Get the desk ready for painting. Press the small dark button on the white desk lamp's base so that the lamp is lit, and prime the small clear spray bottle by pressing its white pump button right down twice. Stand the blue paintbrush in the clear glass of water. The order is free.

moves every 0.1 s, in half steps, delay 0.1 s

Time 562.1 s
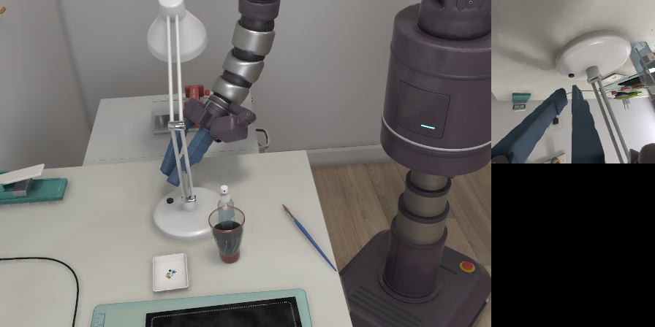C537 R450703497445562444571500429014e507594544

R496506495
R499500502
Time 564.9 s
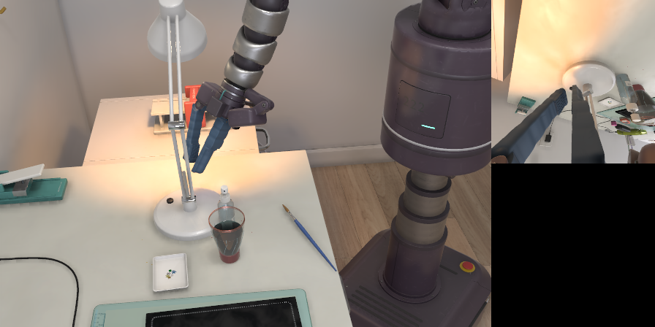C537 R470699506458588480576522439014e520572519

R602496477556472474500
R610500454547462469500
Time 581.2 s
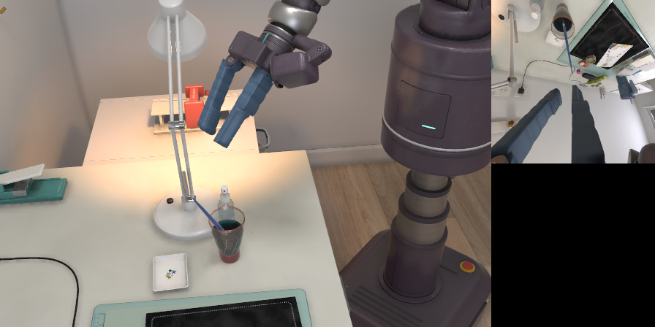C537 R484642450447567448573505432027e547538511

hold
hold
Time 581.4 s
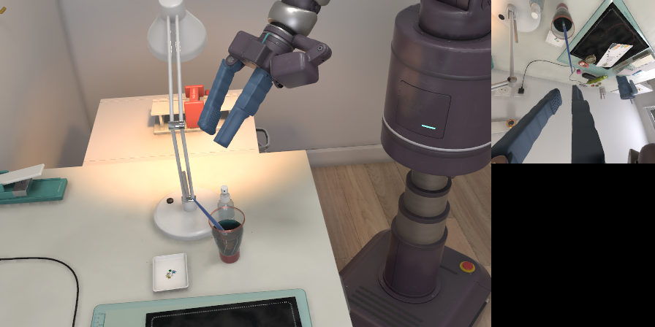C537 R484642450447567448573505432027e547538511

hold
hold
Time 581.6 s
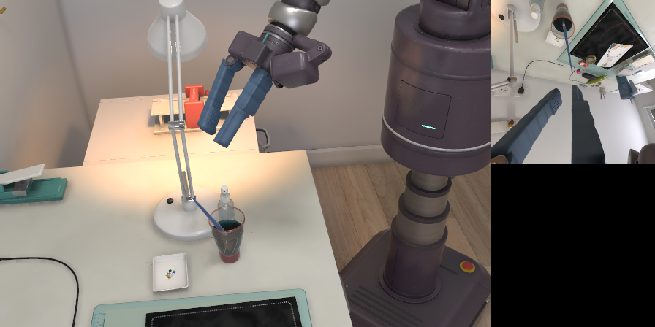C537 R484642450447567448573505432027e547538511

done
